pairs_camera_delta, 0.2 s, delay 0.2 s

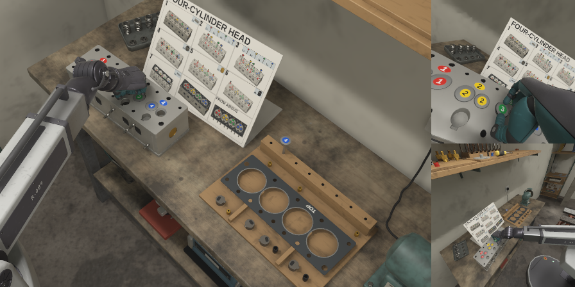R -244 -149 1542, -6 46 89, 77 -55 34, 6, tips 18 28 104, 19 65 105, 7 34 78, -8 30 70, -18 31 62. Base. Camera 1274, 0 -58 -81

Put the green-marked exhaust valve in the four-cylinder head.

position x=+3 y=-2 z=-5 grip=+7 thumb thumb_x=-1 thumb_y=-5 thumb_z=+0 index index_x=-1 index_y=+6 index_z=+0 middle middle_x=+0 middle_y=+1 middle_z=+4 ring ring_x=+0 ring_y=+0 ring_z=+3 little little_x=+0 little_y=+0 little_z=+3
